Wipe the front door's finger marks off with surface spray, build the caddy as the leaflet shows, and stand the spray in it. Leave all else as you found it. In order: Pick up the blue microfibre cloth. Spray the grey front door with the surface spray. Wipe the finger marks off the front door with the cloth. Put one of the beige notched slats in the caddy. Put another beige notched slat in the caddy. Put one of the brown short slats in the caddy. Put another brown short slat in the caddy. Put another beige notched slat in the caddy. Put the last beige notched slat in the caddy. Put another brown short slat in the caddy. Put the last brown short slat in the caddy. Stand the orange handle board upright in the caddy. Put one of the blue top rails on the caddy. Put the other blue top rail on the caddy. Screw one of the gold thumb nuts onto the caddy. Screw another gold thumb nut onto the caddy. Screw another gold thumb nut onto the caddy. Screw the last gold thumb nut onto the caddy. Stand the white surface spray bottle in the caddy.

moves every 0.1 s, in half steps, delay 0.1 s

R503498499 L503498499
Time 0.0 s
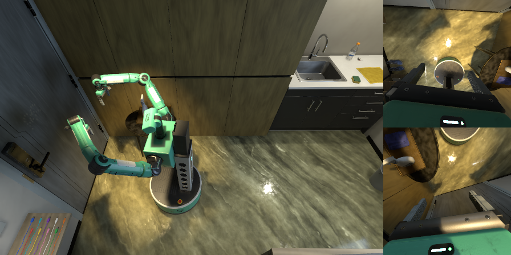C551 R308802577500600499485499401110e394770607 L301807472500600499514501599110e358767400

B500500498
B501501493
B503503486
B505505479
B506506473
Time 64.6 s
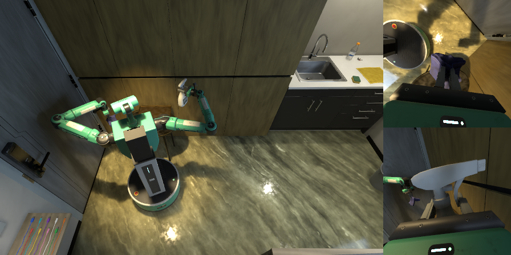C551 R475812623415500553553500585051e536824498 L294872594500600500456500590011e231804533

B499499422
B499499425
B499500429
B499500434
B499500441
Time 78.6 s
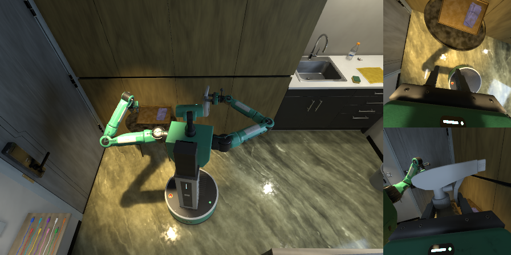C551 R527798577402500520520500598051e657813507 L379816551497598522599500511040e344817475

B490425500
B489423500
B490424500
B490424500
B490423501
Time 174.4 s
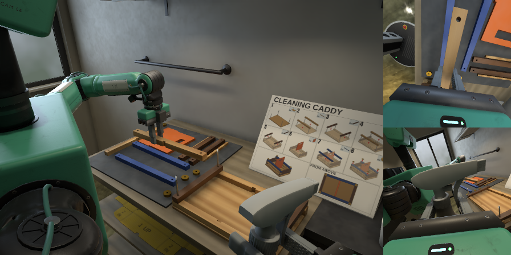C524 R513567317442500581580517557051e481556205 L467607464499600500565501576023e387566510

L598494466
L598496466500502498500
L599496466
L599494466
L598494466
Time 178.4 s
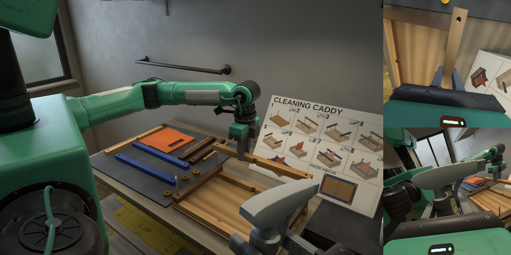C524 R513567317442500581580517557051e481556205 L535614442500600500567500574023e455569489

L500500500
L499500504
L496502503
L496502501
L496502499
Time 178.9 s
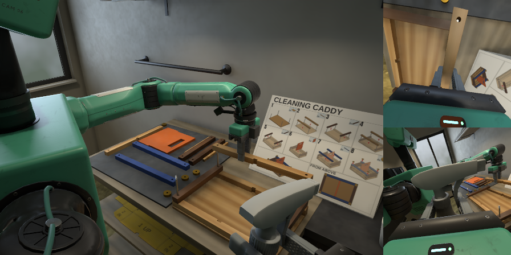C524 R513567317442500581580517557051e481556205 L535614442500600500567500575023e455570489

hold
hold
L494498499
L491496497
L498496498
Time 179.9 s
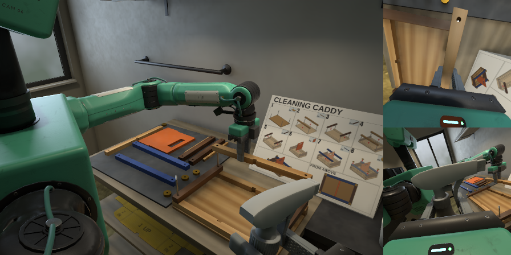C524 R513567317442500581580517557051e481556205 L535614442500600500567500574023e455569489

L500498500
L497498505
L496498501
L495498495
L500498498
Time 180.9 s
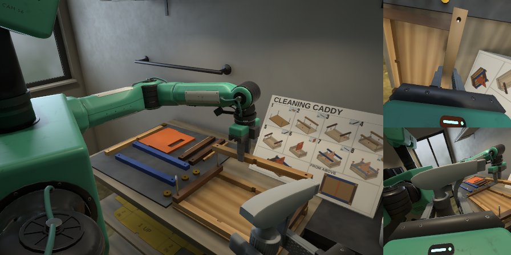C524 R513567317442500581580517557051e481556205 L535615442500600500567500574023e455570489

L500500500
L500500502
L498502502e504496497
L498504500e504496497
hold
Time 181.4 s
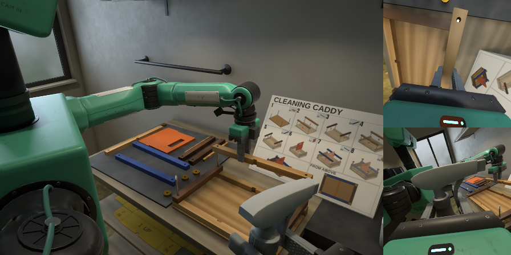C524 R513567317442500581580517557051e481556205 L535615442500600500567500574023e455569489

L496502501
hold
hold
L496488501
L496478501
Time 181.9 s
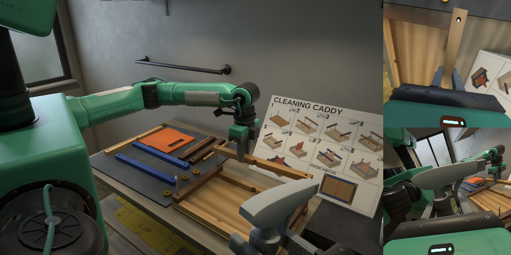C524 R513567317442500581580517557051e481556205 L535615442500600500567500574023e455569489

L498476500
L498484500
L498490500
L498492500
hold
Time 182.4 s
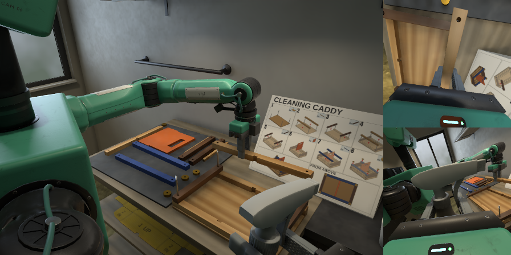C524 R513567317442500581580517557051e481556205 L535611442500600500567500574023e456567489

L496496501
hold
hold
hold
L498504502500500502500
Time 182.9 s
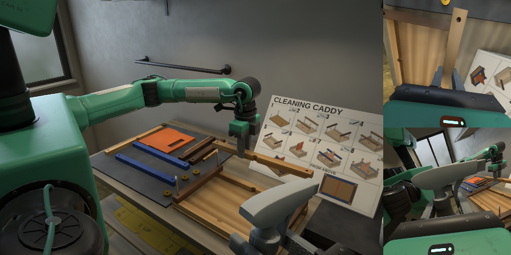C524 R513567317442500581580517557051e481556205 L535611442500600500567500574023e456567489

L498510502503498504500
L496510503503498504500
L496508501
L496504499
L495502497
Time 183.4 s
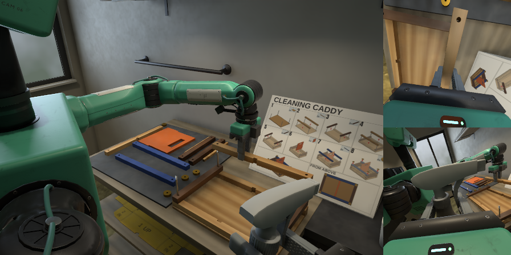C524 R513567317442500581580517557051e481556205 L535614442497600502566500575023e457568488

L498500500
L500500502
L498500502
L492500501
L494500499
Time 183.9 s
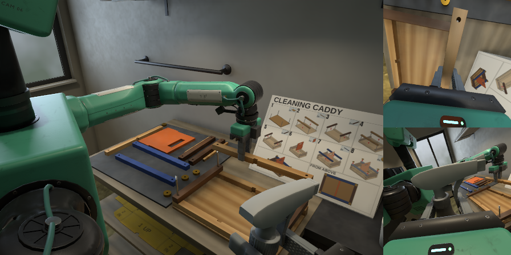C524 R513567317442500581580517557051e481556205 L535614442497600502566500575023e456568488

L499498496
L500498500
L497500505
L496502503
L496502499
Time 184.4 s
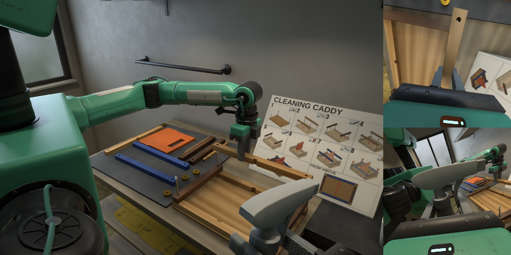C524 R513567317442500581580517557051e481556205 L535615442497600502566501575023e456568488

hold
hold
hold
L498504500498500500500
L498510498
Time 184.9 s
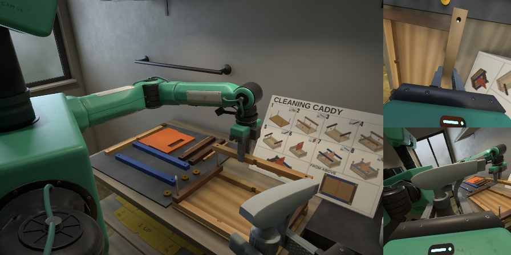C524 R513567317442500581580517557051e481556205 L535615442497600502566501575023e457569488

L496510499
L493504497
L498500498
L502500498
L500500502
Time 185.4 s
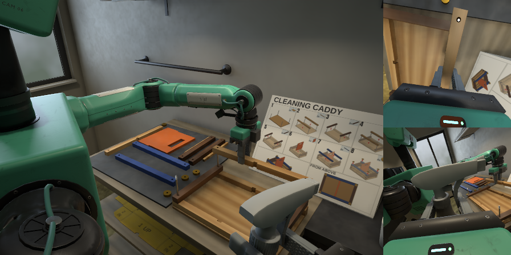C524 R513567317442500581580517557051e481556205 L535617442497600501566501575023e457570488

L497500507
L492500503
L491500497
L497498494
L501498494
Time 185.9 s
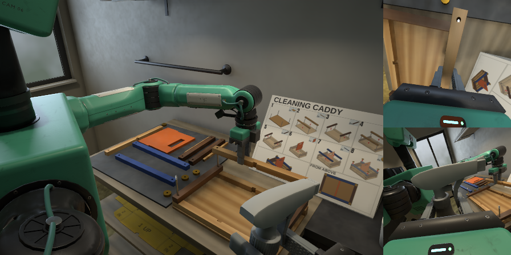C524 R513567317442500581580517557051e481556205 L535618442497600502566501575023e456570488

L502498500
L499498504
L498502502
L496504499
hold
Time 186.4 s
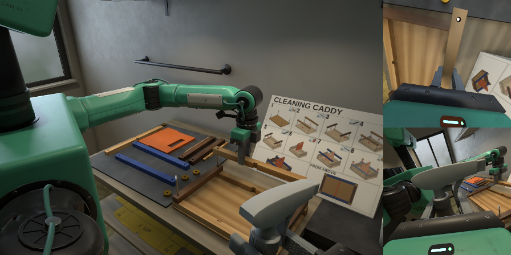C524 R513567317442500581580517557051e481556205 L535618442497600501566501575023e457570488

hold
hold
L496520501
L496542501
L496554501
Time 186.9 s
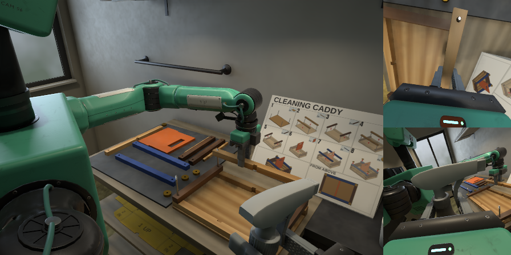C524 R513567317442500581580517557051e481556205 L535623442497600502566501575023e456572488

L498550500
L498538500
L498524500
L498508500
hold
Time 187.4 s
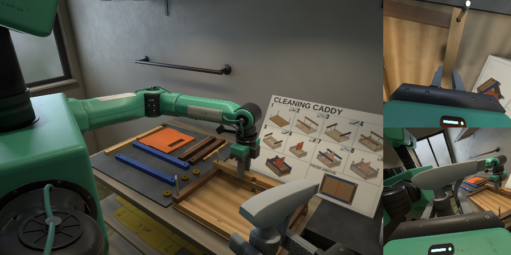C524 R513567317442500581580517557051e481556205 L535632442497600501566501575023e456577487

hold
L498498500500500498510
hold
hold
hold
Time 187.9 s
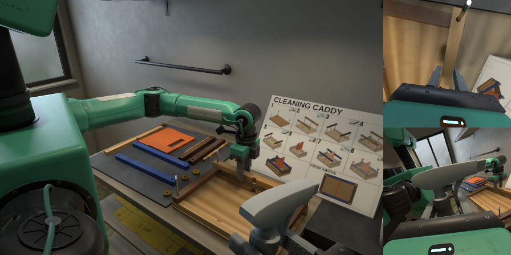C524 R513567317442500581580517557051e481556205 L535632442497600501566501575033e456577488

hold
hold
L496454503
L496410503
L492390503500502500500
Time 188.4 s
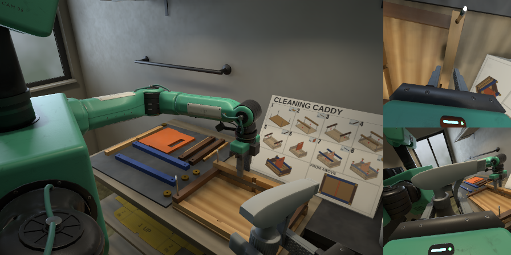C524 R513567317442500581580517557051e481556205 L535623442498600501566501575033e456572488

L483404509500504500500
L459432532500514498500
L434466553498526498500
L417482568497532496500
L413486571497534496503
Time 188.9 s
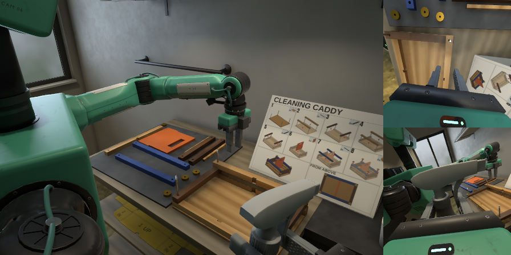C524 R513567317442500581580517557051e481556205 L523608452499600501578500563033e443566497

L415488568500532498500
L415490568500532500500
L413492569500532500500
L413492569500534500500
L415496568500532502500
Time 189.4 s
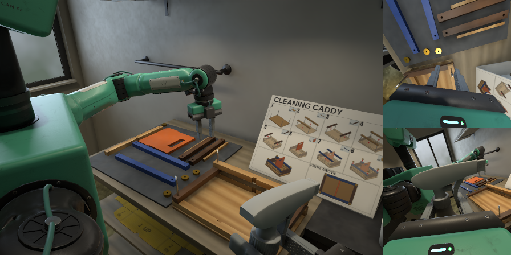C524 R513567317442500581580517557051e481556205 L501605470501600500593499537036e417566508

L413500571500532502500e398494519
L413502569500532500500
L413502569500534500503
L415502568500534500500
L415502568500532500500
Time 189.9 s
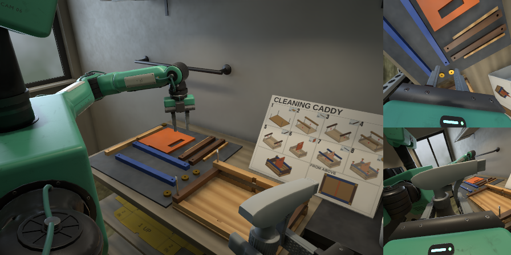C524 R513567317442500581580517557051e481556205 L478606488500600499600500507039e389566510

L413502569502532500500
L413504569502532502500
L415506568500534502500
L415508568500534500500
L415510568502532500500
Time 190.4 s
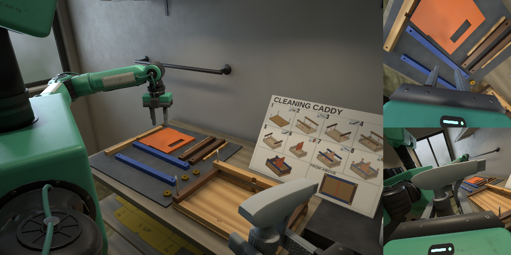C524 R513567317442500581580517557051e481556205 L455607506500600499597500477039e363565506

L417512568502532500500
L417514568500532500500
L416514566500532500500
L414516566502532500500
L418518566502532500500
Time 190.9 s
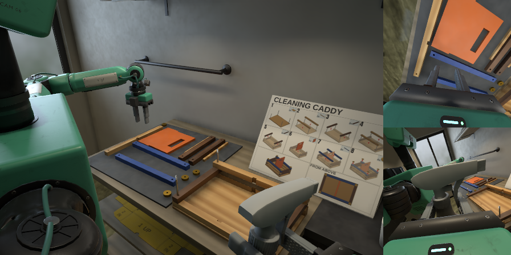C524 R513567317442500581580517557051e481556205 L433612524500600500586499449039e344563497

L432516553502526502500e464498480
L449512542500520502500e475502486
L465516529500514500500e484502491
L473524519500510500500
L483538509502506500500
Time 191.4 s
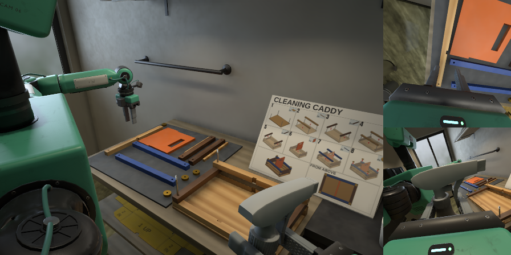C524 R513567317442500581580517557051e482556205 L420617535500600499576500435039e337562493

L492542503
L498530500
L500512500500500500500
hold
hold
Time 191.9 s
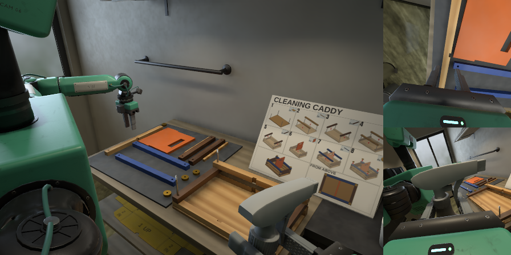C524 R513567317442500581580517557051e482556205 L419623536500600500575500434039e337562493

hold
hold
hold
L499498496
hold
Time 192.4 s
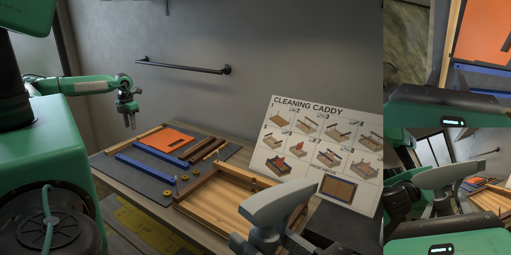C524 R513567317442500581580517557051e482556205 L419623535500600500575500434039e337562493

hold
hold
L498526498500500500497
L494554501
L494566501500498502500
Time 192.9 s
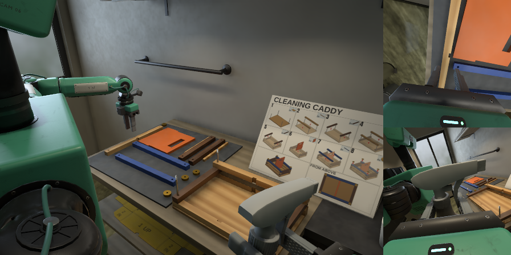C524 R513567317442500581580517557051e482556205 L419629535500600500575500434036e337562493

L494562499
L496550499
L496536501
L498522500
L500516498
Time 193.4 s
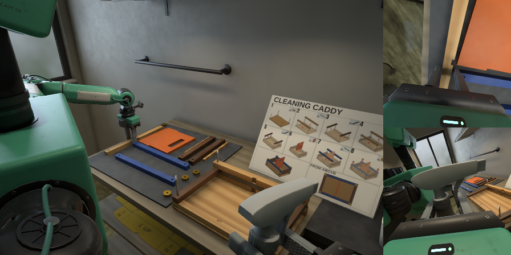C524 R513567317442500581580517557051e482556205 L418642536499600500576501435036e339562495

hold
hold
hold
L498498500500500500464
hold
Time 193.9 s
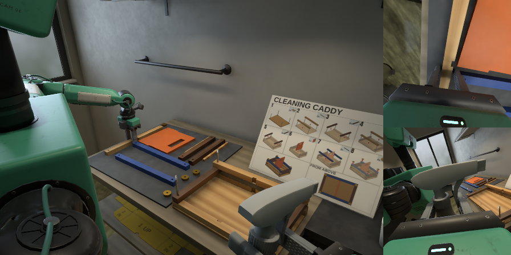C524 R513567317442500581580517557051e482556205 L418643536499600500576501435024e340562495

hold
hold
L498490498
L498478498
L498456498
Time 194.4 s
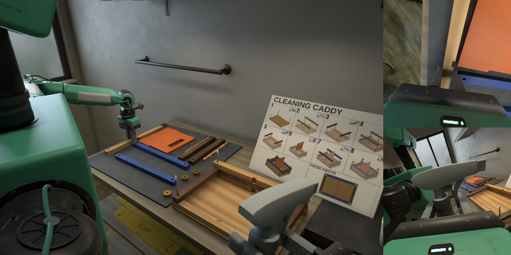C524 R513567318442500581580517557051e482556205 L418641536499600500576501435023e339562494

L498428498
L500408500
L500402498e491502496
L498402498e495506497
L498402500e500506500
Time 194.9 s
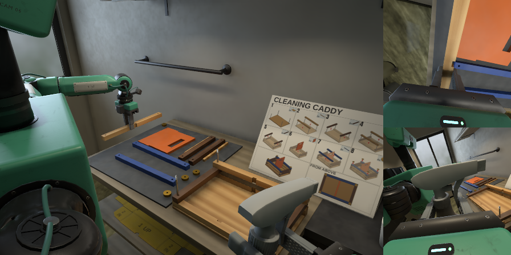C524 R513567317442500581580517557051e482556205 L418618535499600500576501435023e336562493

L498424500
L500460498
hold
hold
hold
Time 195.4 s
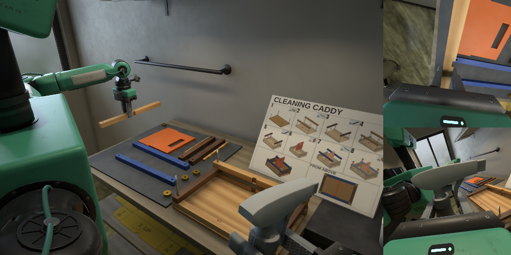C524 R513567317442500581580517557051e482557205 L418609536499600500576501435023e337562493

hold
L523496459502488498500
L551496420502476498500
L562494403500472498500
L561496401498472498500
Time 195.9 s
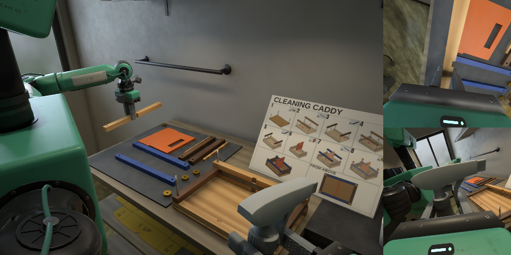C524 R513567317442500581580517557051e481557205 L427608523500600501584501446023e339562494

L561496401498472498500
L560496404500472500500
L560496404500470500500
L562496403498470498500
L562496403498472498500
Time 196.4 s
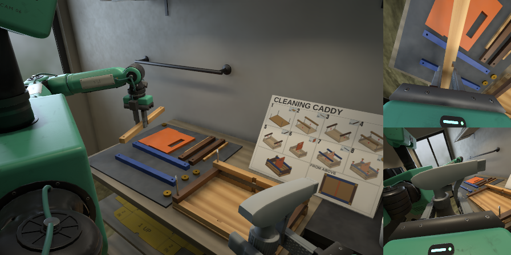C524 R513567317442500581580517557051e482557205 L444608497500600501596500471023e352564501

Re500500500 L560496404498472500500e581504532
L560496404500470500500e591502532
L560496404500470500500e601502529
L558496404498472500500e608506523
L560496406498472498500e617504515
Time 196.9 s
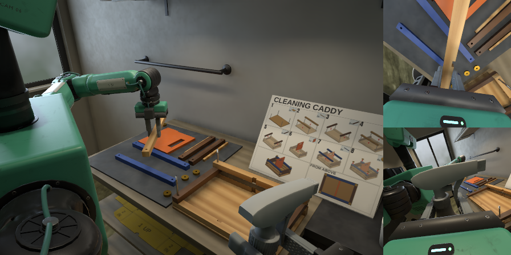C524 R513567317442500581580517557051e481557205 L461607471499600501600501497023e377565509

L560496406500470498500e620500511
L560496404500470500500
L560496404498472500500
L560496404498472500500
L558496406500470500500
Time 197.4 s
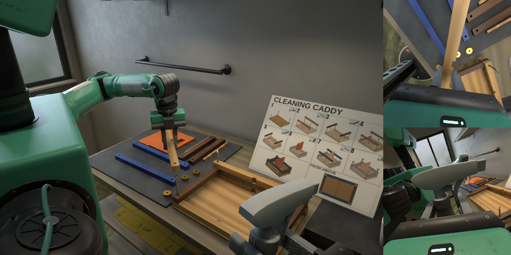C524 R513567317442500581580517557051e481556205 L478607446499600500597501524023e412566509

L558496406500470498500
L558496404500470498500e621490460
L558494406500470500500
L560494406500470500500
L560496406498472498500
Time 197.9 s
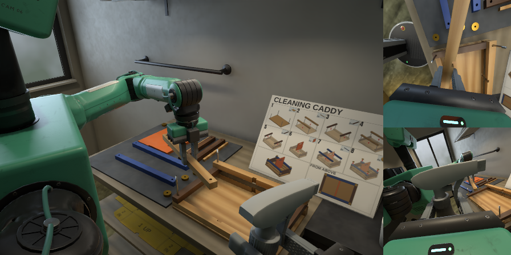C524 R513567317442500581580517557051e481557205 L494606421499600501587500550023e444564497

L558496406498472498500
L557494408500472498500
L554496415500474498500
L546498429500478500500
L535500445500480500500
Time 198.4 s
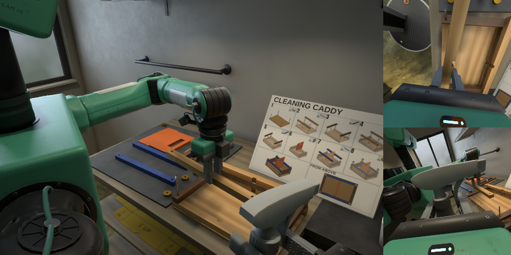C524 R513567317442500581580517557051e481557205 L510605397499600501572500569023e467562478

L523504459502484498500
L512518476
L504528491
L500522498
L498508500498500500500
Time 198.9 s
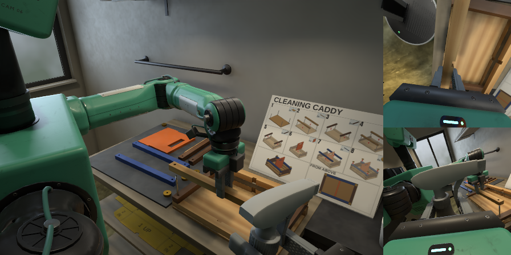C524 R513567317442500581580517557051e481557205 L514610391500600501567499574023e472564472

L498500500
hold
hold
hold
hold
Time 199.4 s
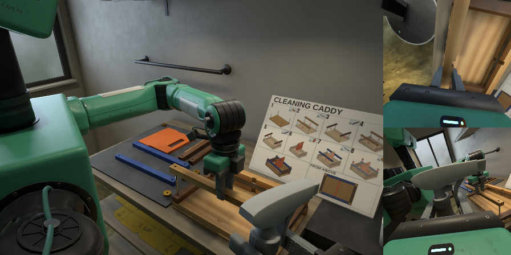C524 R513567317442500581580517557051e481557205 L514611391500600501567500574023e472565473

L494498503
hold
hold
hold
L500504500
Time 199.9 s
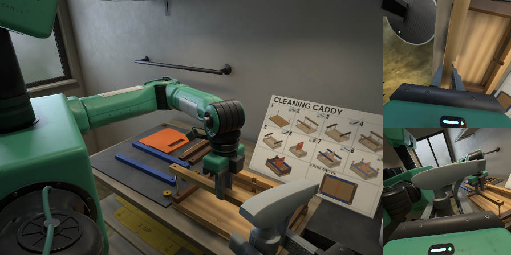C524 R513567317442500581580517557051e481557205 L514611391500600501567500574023e472565473

L500510498
L500512498
L498508500
L498504502
L499502504
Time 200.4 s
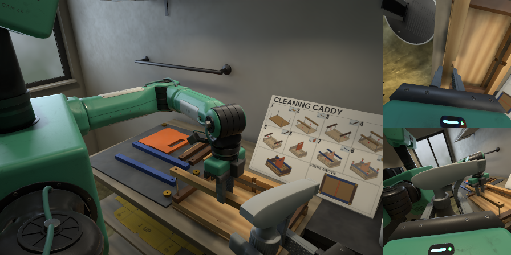C524 R513567317442500581580517557051e481557205 L514613391500600501567500574023e472566473

L494500501
L492500499
L496502499
L500502500
L498502502
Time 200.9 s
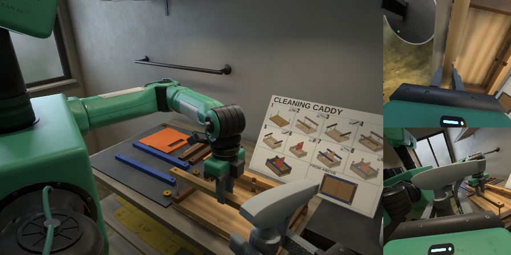C524 R513567317442500581580517557051e481557205 L514614391499600501567500574023e472567472

L495500505
L494500501
L495500497
L498502498
L498502502
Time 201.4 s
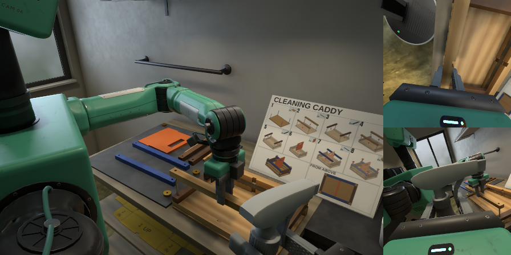C524 R513567317442500581580517557051e481557205 L514614391500600501567499574023e472567472

hold
hold
L496498503500500500500
hold
hold
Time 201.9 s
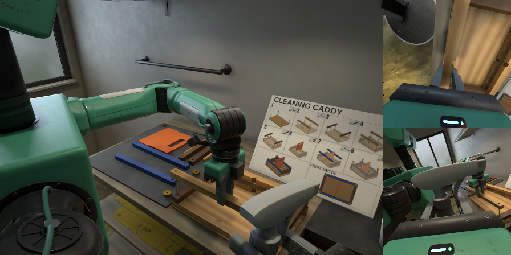C524 R513567317442500581580517557051e481557205 L514615391500600501567500574023e472567473

L496504503
L498508502
L499508504
L499504504
L497502505
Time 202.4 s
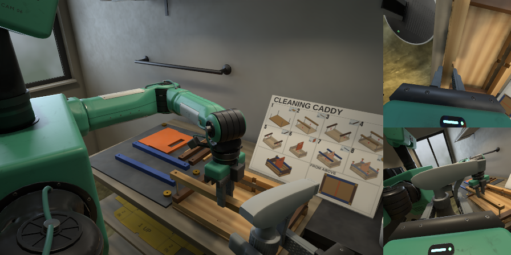C524 R513567317442500581580517557051e481557205 L514616391500600500567500575023e472568473

L492502503
L494500499
L497500496
L500500498
L503500504
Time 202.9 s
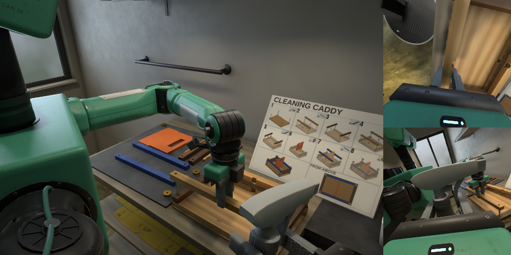C524 R513567317442500581580517557051e481557205 L514617391500600501567500574023e472568473

L497498507
L493498505
L494498501
L495500497
L496502499
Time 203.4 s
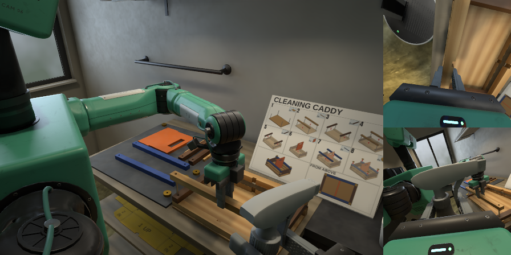C524 R513567317442500581580517557051e481557205 L514617391500600501567500574023e472569473

L498502502
L498502502
hold
L498498500
hold
